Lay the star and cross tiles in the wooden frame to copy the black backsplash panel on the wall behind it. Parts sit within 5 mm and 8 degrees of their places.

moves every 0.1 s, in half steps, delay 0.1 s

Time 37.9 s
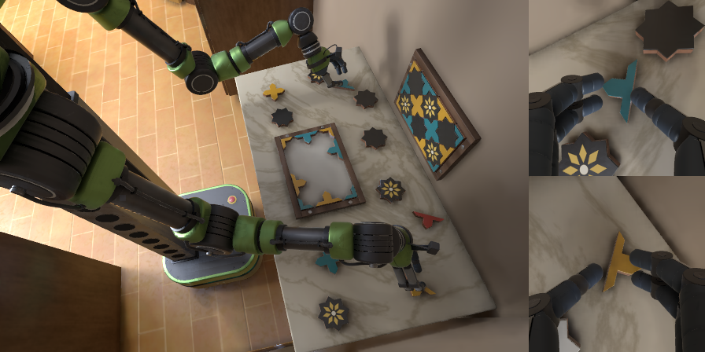C563 R572696276549574454465469412025t500478645i512520646m488521647e454663298 L545695440564575516492528404025t500522646i512480647m488479646e430664423

L514496502496406496500
L514500502496406496500
L516500502498406494500
L516502500498408494500
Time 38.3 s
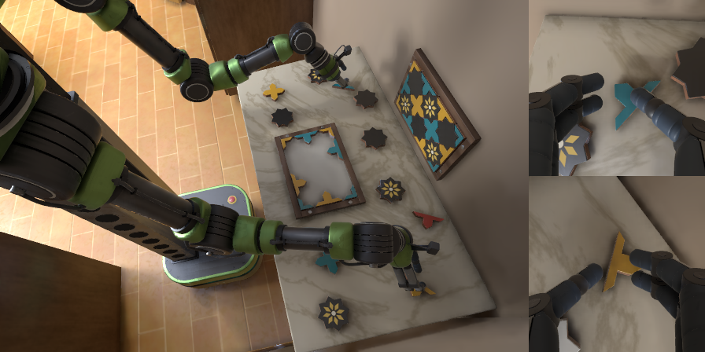C563 R573696276549574454465469412025t500478645i512520646m488521647e454663298 L548695441546575548546526415025t500522646i512480647m488479646e430664417

L516504500498412494500
L514506502498422496500
L510504502500440496500
L504502502500460498500
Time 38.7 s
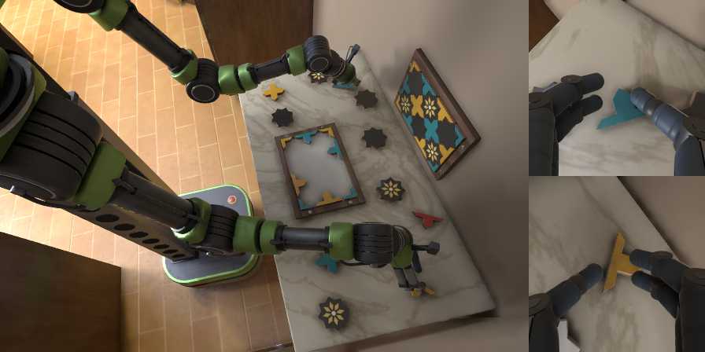C563 R573696276549574455465469412025t500478645i512520646m488521647e454663298 L550696442521574564581524446025t500522646i512480647m488479646e438660413

L500500502500480498500
hold
hold
L498498500
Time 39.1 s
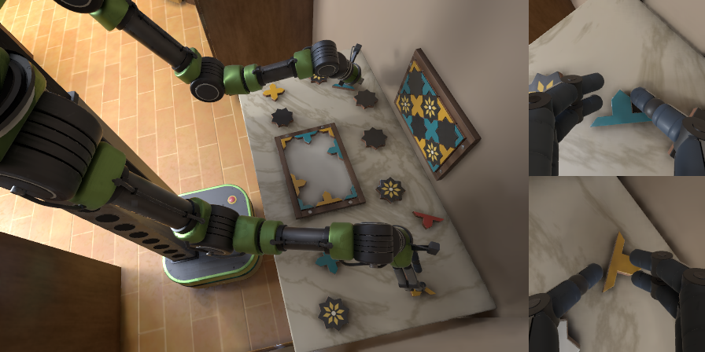C563 R573696276549574455465469412025t500478645i512520646m488521647e454663298 L551696442516574565586523454025t500522646i512480647m488479646e440659413

hold
L498502500t500502500i500497500m500498500
L500512500500506500500
L500522500500510500500m500498500
L500528500
